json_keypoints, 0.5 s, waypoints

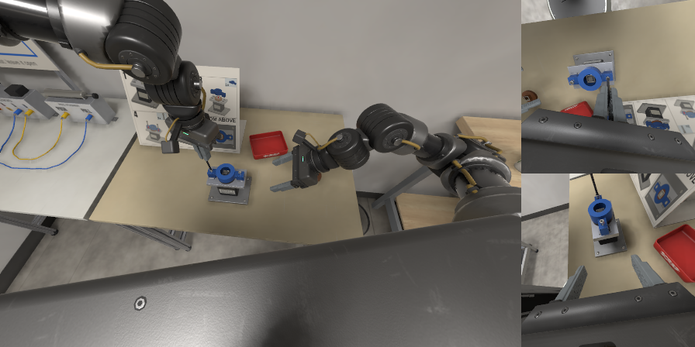R 387 -96 992, 18 71 -68, 97 -25 0, 80. L 439 97 1060, 0 0 -100, 56 83 0, 5. Base. Head -8 59. Camera 118 -10 1466, 51 -7 -86, -15 -99 0
{"right": {"points": [365.1, -181.7, 1073.5, 338.5, -83.9, 992.1, 435.5, -108.8, 992.0]}, "left": {"points": [439.3, 96.0, 1180.3, 446.0, 106.7, 1060.3, 432.2, 86.3, 1060.3]}, "base": [0.0, 0.0, 0.000], "head": [-0.146, 1.030]}

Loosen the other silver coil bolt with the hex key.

{"right": {"points": [365.1, -181.6, 1073.3, 338.7, -83.7, 991.9, 435.7, -108.6, 992.1]}, "left": {"points": [439.0, 96.9, 1186.2, 448.8, 97.2, 1066.2, 428.8, 96.9, 1066.2]}, "base": [0.7, 0.0, 0.001], "head": [-0.140, 1.024]}
